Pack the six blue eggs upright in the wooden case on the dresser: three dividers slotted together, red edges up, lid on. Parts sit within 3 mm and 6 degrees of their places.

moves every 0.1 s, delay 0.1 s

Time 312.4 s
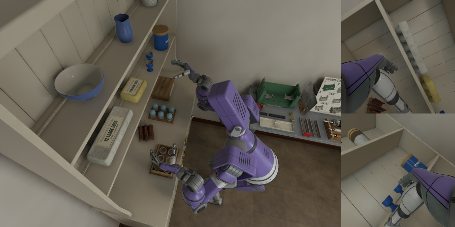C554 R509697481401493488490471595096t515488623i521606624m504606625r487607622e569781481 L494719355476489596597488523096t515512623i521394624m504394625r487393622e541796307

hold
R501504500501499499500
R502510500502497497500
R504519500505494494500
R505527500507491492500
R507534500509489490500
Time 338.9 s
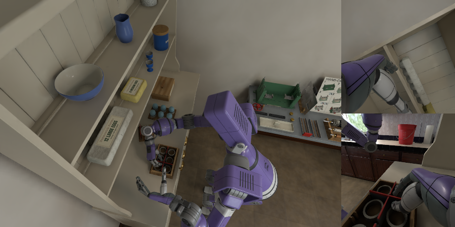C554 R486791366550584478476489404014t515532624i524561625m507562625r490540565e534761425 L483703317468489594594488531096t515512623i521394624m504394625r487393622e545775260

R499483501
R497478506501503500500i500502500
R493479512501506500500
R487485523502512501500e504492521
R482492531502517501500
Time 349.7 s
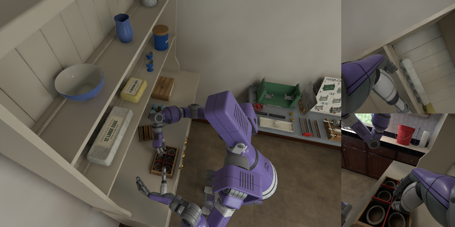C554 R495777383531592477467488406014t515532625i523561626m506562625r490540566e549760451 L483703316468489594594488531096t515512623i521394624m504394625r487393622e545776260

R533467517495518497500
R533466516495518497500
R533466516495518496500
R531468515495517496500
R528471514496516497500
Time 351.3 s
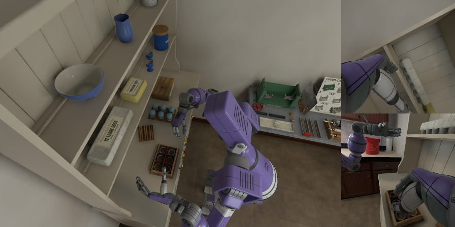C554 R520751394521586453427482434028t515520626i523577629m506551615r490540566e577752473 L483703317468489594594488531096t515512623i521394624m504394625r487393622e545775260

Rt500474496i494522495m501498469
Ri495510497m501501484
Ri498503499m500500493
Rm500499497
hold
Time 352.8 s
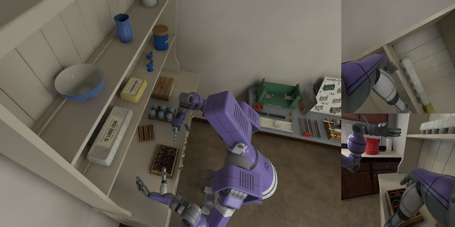C554 R520751394521586453427482434071t515488623i515606624m506543574r490540566e570768461 L483703317468489594594488531096t515512623i521394624m504394625r487393622e545775260

R500499501500501500500t500502501
R500495504500503500500t500512502i500494502
R499492509499506499500t500517501i500489501
R498495518498510498500t500513500i500488501
R497502528496514498500t500509500i500489500
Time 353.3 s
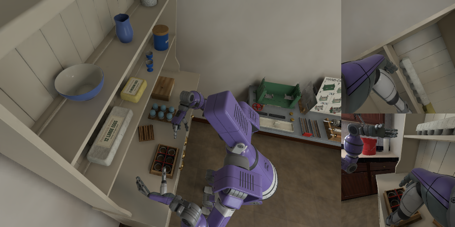C554 R519749398518585450421482441050t515504624i515594625m506543574r490540566e572767464 L483703316468489594594488531096t515512623i521394624m504394625r487393622e545775260

R497506537496517498500t500506500i500488500
R497508542496518497500t500506500i500498500
R496508544496518497500t500511499i500495500m500500498r500500499e535504506
R495509545496518497500t500502500m500500501r500500501
R495509545496518497500t500503500i500493500m501500500r500501500
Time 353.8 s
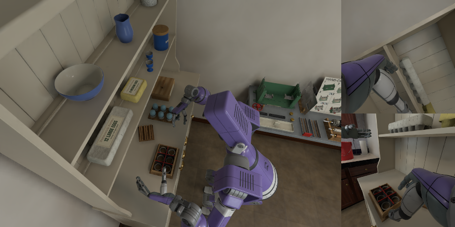C554 R517752418505580440407482469033t515515624i515583626m506543573r490540565e591768468 L483703316468489594594488531096t515512623i521394624m504394625r487393622e545775260

R496509545496518497500t500496500i500499500m500500501r500500501
R496509543496518497500
R496509540496518497500
R496510537496518497500
R497511535496519498500
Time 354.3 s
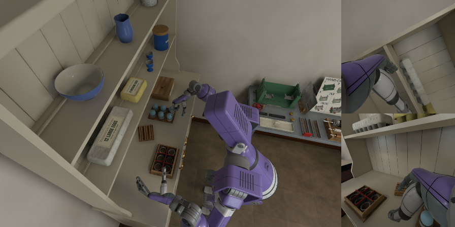C554 R514757440488575435401486502037t515511624i515582626m506543574r490540566e602770467 L483703316468489594594488531096t515512623i521394624m504394625r487393622e545775260

R497512534496518498500
R497514535496518497500e511509492
R496518539496518497500
R496523543496519497500
R496526543496518497500
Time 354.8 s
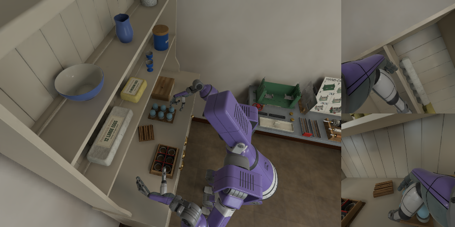C554 R512765459470571436407492535037t515511624i515582626m506543574r490540566e608774463 L483703316468489594594488531096t515512623i521394624m504394625r487393622e545775260

R496527540496518497500
R496527535497517497500
R497526531497516497500
R498518522498512498500
R499513515499509499500
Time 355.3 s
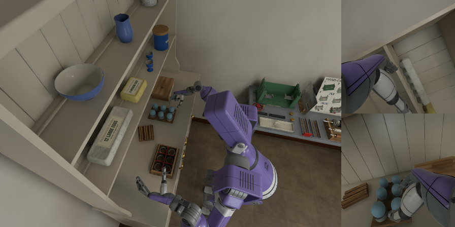C554 R509777477457569441419499559037t515511624i515582626m506543574r490540566e610778460 L483703317468489594594488531096t515512623i521394624m504394625r487393622e545775260

R499507507
R499503502500502500500
R500500500
hold
R499501499t500503500i500498500
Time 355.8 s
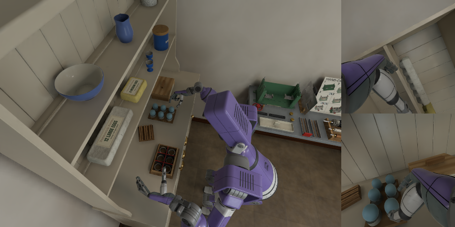C554 R509779479454568443422500563037t515511624i515582626m506543574r490540566e611778459 L483703317468489594594488531096t515512623i521394624m504394625r487393622e545775260

R495508495t500505500i500496500
R492515491t500505500i500495500
R491519489t500504500i500495500
R491518490t500504500i500495500
R494511493i500495500
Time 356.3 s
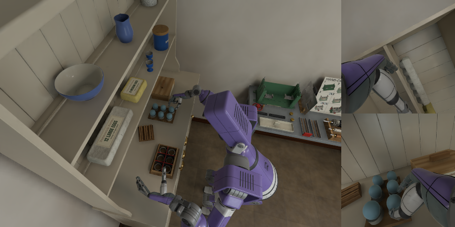C554 R506786475454569443422500563027t515517624i515575626m506543574r490540566e610781457 L483703317468489594594488531096t515512623i521394624m504394625r487393622e545775260

R497506496t500503500i500494500
Rt500499500i500494500
Rt500501500i500498499
Rt500505499i500494498m500500499r500500498
Rt500508499i500493498m500500497r500500497
Rr500500497
Rm500500497r500500497
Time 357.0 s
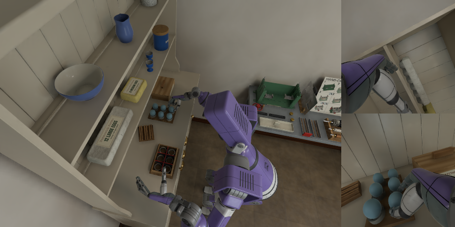C554 R505787474454569443422500563024t515519624i515572625m506543572r490540564e609782456 L483703316468489594594488531096t515512623i521394624m504394625r487393622e545775260

Ri501493499m500500497r500500497
Rm500500497r500500497
R500499500
R500492500m500500497r500501498
R500483500
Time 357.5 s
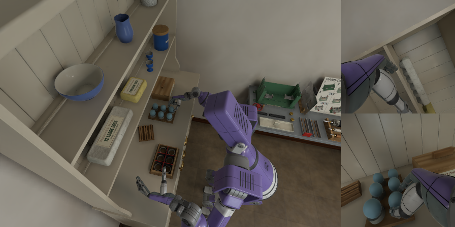C554 R505787474454569443422500563023t515519624i515572625m506543568r490540560e609782456 L483703317468489594594488531096t515512623i521394624m504394625r487393622e545775260

R499474499
R498469496m500501498r500501499
R494468488500499500500
R489472480499497500500
R484479471499491500500
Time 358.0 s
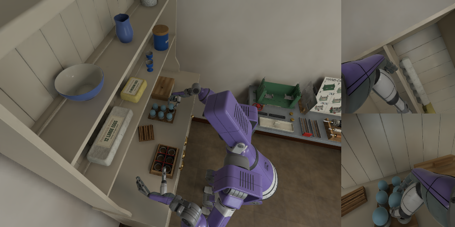C554 R503773470455569443422500562024t515519624i515572625m506544565r490542558e606777462 L483703317468489594594488531096t515512623i521394624m504394625r487393622e545775260

R481490466500486500500e476496505
R476497458500483500500
R474501452500484500500
R474502449500484500500
R475502446500484501500
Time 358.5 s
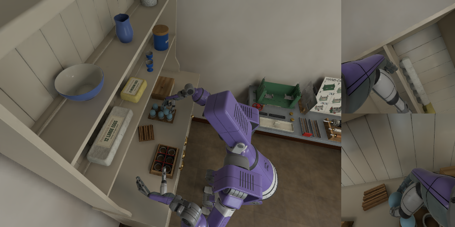C554 R493770450471569434409501541024t515519624i515572625m506544564r490542558e592776462 L483703317468489594594488531096t515512623i521394624m504394625r487393622e545775260

R478502446500484501500
R482502444500484500500
R488502444499484500500
R493503443499484500500
R498503442500483501500
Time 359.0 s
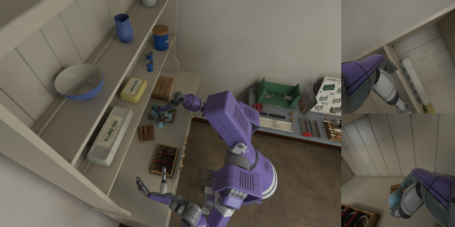C554 R485771422490569428401501514024t515519624i515572625m506544564r490542558e576778456 L483703317468489594594488531096t515512623i521394624m504394625r487393622e545775260

R502502442500483501500
R507502442500483500500
R511502443500484500500e482508479
R514502445500484500500
R515502444499484500500
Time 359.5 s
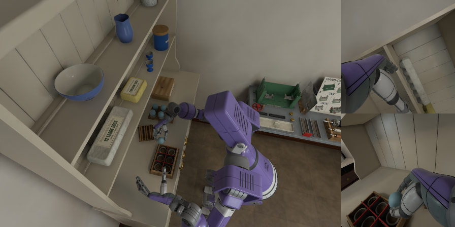C554 R488772392511569428401500484024t515519624i515572625m506544564r490542558e567781446 L483703317468489594594488531096t515512623i521394624m504394625r487393622e545776260

R515502444499484500500
R515502444500485500500
R513504448500485500500
R509507455500487500500
R504509467500490500500
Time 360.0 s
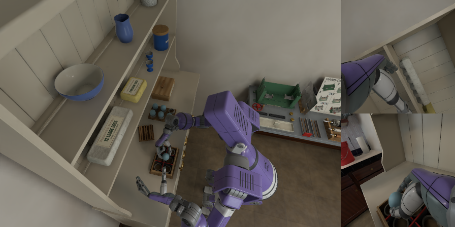C554 R496774367529569433408500461024t515519624i515572625m506544564r490542558e560783437 L483703317468489594594488531096t515512623i521394624m504394625r487393622e545775260

R501510479500494500500
R500506490
hold
R500500500t502506499
hold
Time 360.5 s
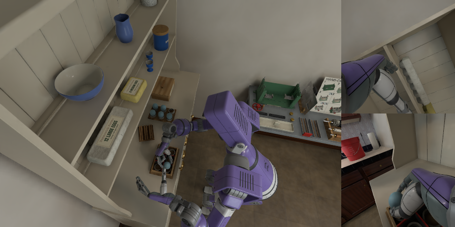C554 R497777357536569437413500451024t515519624i515572625m506544564r490542558e556783431 L483703317468489594594488531096t515512623i521394624m504394625r487393622e545775260

R500502500
R500507500
R500515500
R500521500
R499524500
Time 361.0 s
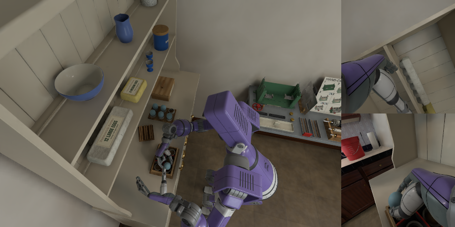C554 R497781357536569436413500451024t516519624i515571625m506544564r490542558e559785431 L483703317468489594594488531096t515512623i521394624m504394625r487393622e545775260

R499520500
R500514500
R500507500
Rt499507499
hold
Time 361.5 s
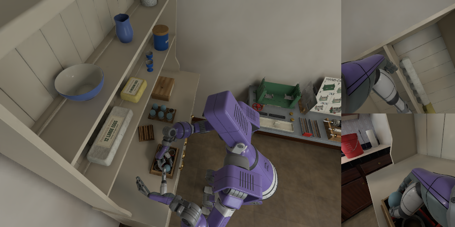C554 R497789357535569436413500452024t516519624i515572625m506544564r490542558e561787431 L483703316468489594594488531096t515512623i521394624m504394625r487393622e545775260

hold
Rt500503500i500497500
Rt501500500i500499500
Rt500499500i500501500
Rt500498500i500501500
Rt500498500i500502500
hold
Rt500498500i500502500
Rt499498500
Rt499498500
Rt499497500i500502500
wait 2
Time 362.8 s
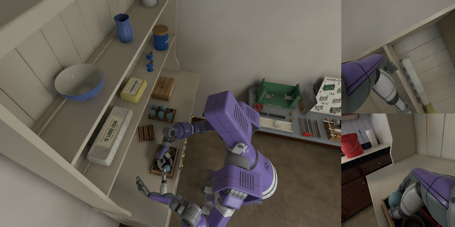C554 R497789357535569436413500452028t517517624i516574625m506544564r490542558e561787431 L483703316468489594594488531096t515512623i521394624m504394625r487393622e545775260

Rt498497500i499502500
R500496500t498492500i499509500m500500502r500499502
R500488500t498490500i499512500m500499505r500499505
R498481505500501500500t497491500i499511499m500500506r500499505
R495478514499504500500t499498500i500505500m500500506r500499505
R490481528499508500500t500503500i500498500m500500504
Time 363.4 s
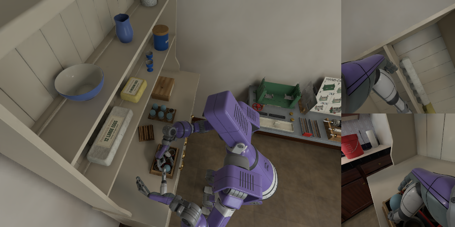C554 R496784358535569436412500452043t514507624i515586625m506544570r490541563e559785432 L483703316468489594594488531096t515512623i521394624m504394625r487393622e545775260

R486488542499513500500t501504500m500500503r500500502
R482492551499515500500i500497500
R481494553499516500500m500500501
R481494553499516501500
R482494554499517501500
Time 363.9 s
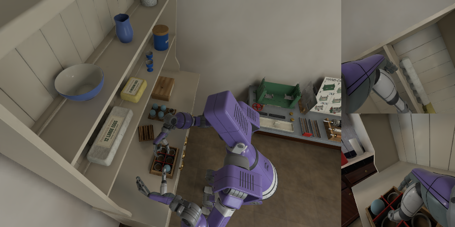C554 R488778380518567428403499475037t515511624i515583625m506544574r490540566e565782443 L483703317468489594594488531096t515512623i521394624m504394625r487393622e545775260

R483494554498517500500
R485494553498517500500
R489494554499518500500
R493493556499519501500
R499493556499518500500e519498513
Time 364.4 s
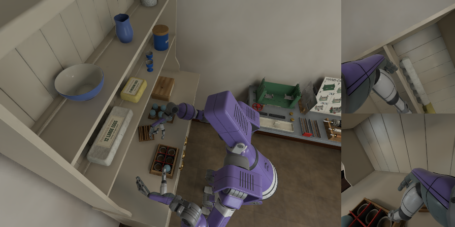C554 R479774408495565425400499505037t515511624i515583625m506544574r490540566e572780452 L483703316468489594594488531096t515512623i521394624m504394625r487393622e545775260

R503493556499517500500
R508493555499517500500
R513493554499517500500
R518493552499516500500
R521493552499516501500
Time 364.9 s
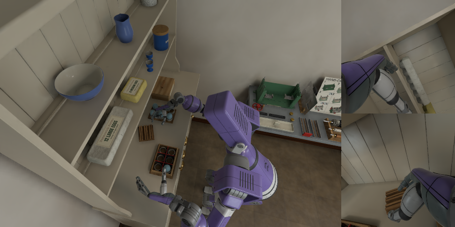C554 R481771434474564427405499532037t515511624i515583625m506544574r490540566e582779457 L483703317468489594594488531096t515512623i521394624m504394625r487393622e545775260

R521494549499517501500
R520497547499518500500
R518502546499518500500
R515508546499516500500
R512514546499515500500
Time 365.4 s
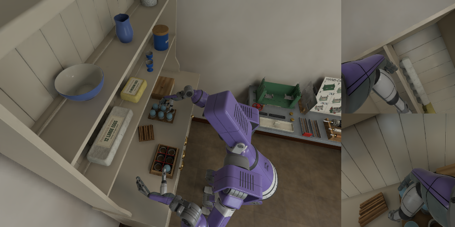C554 R491769462451562439422499562037t515511624i515583625m506544574r490540566e599778461 L483703316468489594594488531096t515512623i521394624m504394625r487393622e545776260

R508520544499514500500e509507493
R505522537499512500500
R502519526499509500500
R500511515500506500500
hold
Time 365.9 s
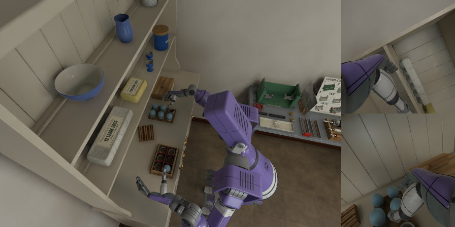C554 R494778481439560449436500576037t515511624i515583625m506544574r490540566e602781458 L483703317468489594594488531096t515512623i521394624m504394625r487393622e545775260

R500502501
hold
hold
R496508496t500505500i500495500
R491516492
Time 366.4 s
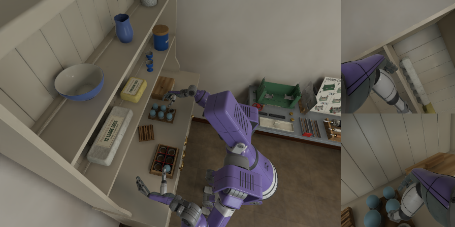C554 R494779482438561450437500577037t515511624i515582625m506544574r490540566e602781458 L483703317468489594594488531096t515512623i521394624m504394625r487393622e545775260

R489520490i500495500
R490518491t500504500i500495500
R494511495
R497505497t500504500i500495500
R499502499t500503500i500496500
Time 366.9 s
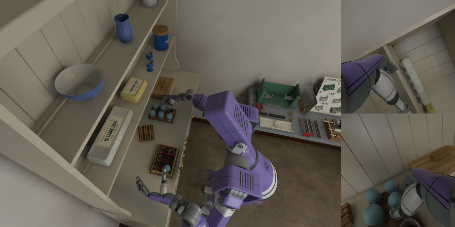C554 R490787478439561450437500577026t515518624i515574625m506544574r490540566e600784454 L483703317468489594594488531096t515512623i521394624m504394625r487393622e545775260

Rt500504500i500501500
Rt500501500i500498500
Rt500504499i500494499m500500499r500500499
R500500500t500505499i501491499m500500497r500500497
Rt500506500
Rm500500497r500500497
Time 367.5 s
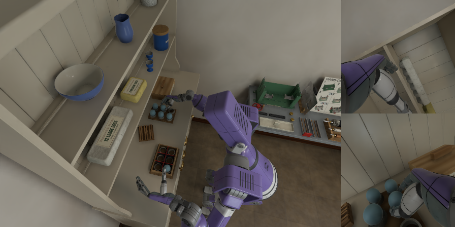C554 R490787478439561450437500577023t515520624i515573625m506544572r490540563e600784454 L483703317468489594594488531096t515512623i521394624m504394625r487393622e545775260

Rt500506499m500500497r500500497
R500499500m500500497
R500492500m500500497r500501497
R500482499
R499473498m500500497r500501498
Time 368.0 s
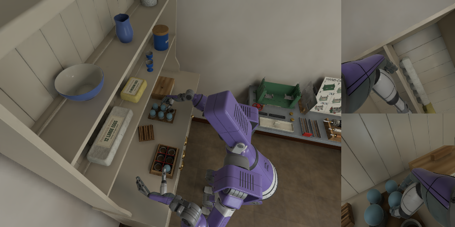C554 R490784477439561450437500577023t515520624i515573625m506544567r490541559e599783455 L483703317468489594594488531096t515512623i521394624m504394625r487393622e545775260

R497469495
R493468488500498499500
R490472480500496500500
R486479474500490500500
R483490469500485500500
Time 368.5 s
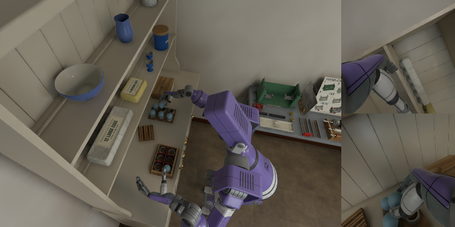C554 R486770470442561446432500573024t515520624i515572625m506544565r490542558e593779459 L483703316468489594594488531096t515512623i521394624m504394625r487393622e545775260

R478497461500482500500
R474501452500481500500
R473502448500481500500
R475502448500481501500
R478503445500481501500
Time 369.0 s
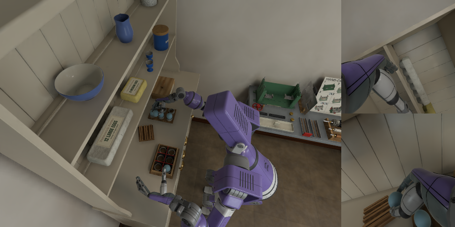C554 R474770446463561430412500547024t515520624i515572625m506544565r490542558e579777457 L483703317468489594594488531096t515512623i521394624m504394625r487393622e545775260

R482502445500481500500
R487502443500481500500t502507499m500501499r500501499
R492502443499480500500
R498503442499480500500
R503502443500480500500
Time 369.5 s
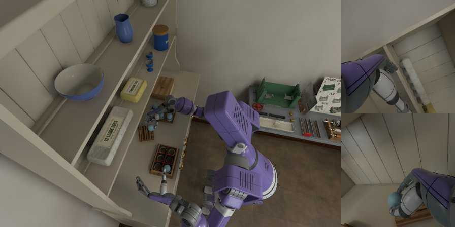C554 R469772416489561422401500515024t516520624i515572625m506545564r490543557e566777450 L483703317468489594594488531096t515512623i521394624m504394625r487393622e545775260

R508502442500480500500
R511502442500481500500
R513502444500482501500
R515502443500481500500
R515502443500481500500
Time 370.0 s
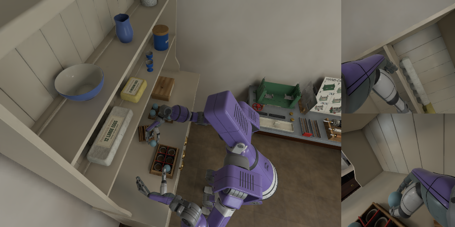C554 R476773387515561423402500481024t516520624i515572625m506545564r490543557e558779441 L483703317468489594594488531096t515512623i521394624m504394625r487393622e545775260

R514502445499482500500
R512504450499483500500
R509506457500485500500
R505509468500489500500
R502510479500493500500e492496494
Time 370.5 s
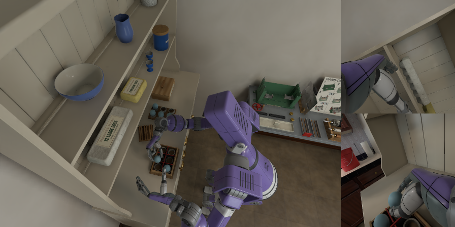C554 R482775363536561430411500454024t516520624i515572625m506545564r490543557e550779430 L483703316468489594594488531096t515512623i521394624m504394625r487393622e545775260

R500507489500496500500e496496501
hold
R500500500
hold
R500502500
R499508500
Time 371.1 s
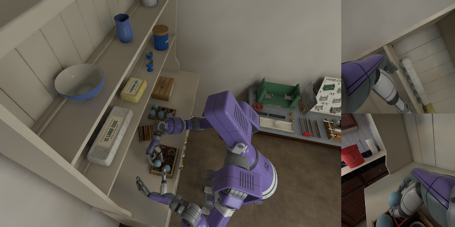C554 R482777361539561431413500451024t516520624i515572625m506545564r490543557e549778430 L483703316468489594594488531096t515512623i521394624m504394625r487393622e545775260

R498515500
R499521500t499507499
R500523500
R500520500
R500515500
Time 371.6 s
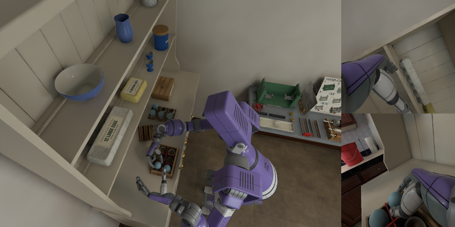C554 R482787361539561431413500451024t514520624i515572625m506545564r490543557e552781429 L483703317468489594594488531096t515512623i521394624m504394625r487393622e545775260

R500507500
hold
hold
Rt500503500i500497500
R500501500t499500500i500499500
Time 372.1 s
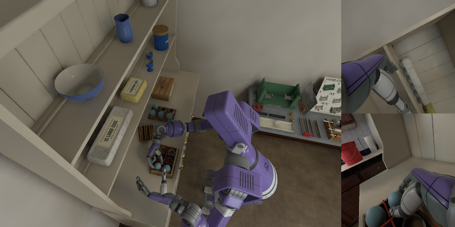C554 R482789361539561431413500451024t516520624i515573626m506545564r490543557e552781428 L483703317468489594594488531096t515512623i521394624m504394625r487393622e545775260

Rt499499500i500501500
Rt499498500i500501500
Rt499497500i500502500
hold
hold
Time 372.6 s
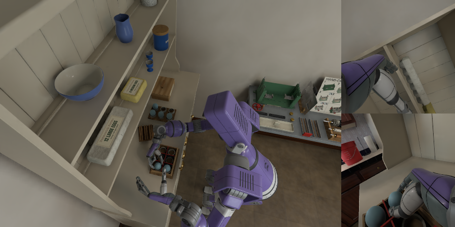C554 R482789361539561431413500451026t517519624i515575626m506545564r490543557e552781428 L483703316468489594594488531096t515512623i521394624m504394625r487393622e545775260

Rt498497500
Rt498496500
hold
Rt497496500
Rt497495500
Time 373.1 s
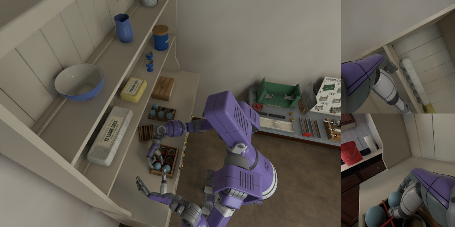C554 R482789360539561431413500451027t517518624i515576626m506545564r490543557e552781428 L483703316468489594594488531096t515512623i521394624m504394625r487393622e545775260

hold
Rt497495500
Rt497495500
hold
R501495501t496489500i500506500m500499503r500499502
R500487501t496487500i500507500m500499505r500499505
R499480507500502500500t497486500m500499507r500499505
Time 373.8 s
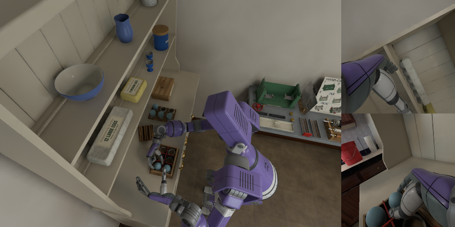C554 R482787361539561431413500451036t514511624i515580626m506544567r490542559e551780429 L483703317468489594594488531096t515512623i521394624m504394625r487393622e545775260

R497478517500505500500t499491499m500500506r500499505
R494483533501510500500t502503500m500500504r500499504
R491489547501514500500t502507501m500500503r500499503
R490494555501516500500t502507501
R489495557501516500500r500500501
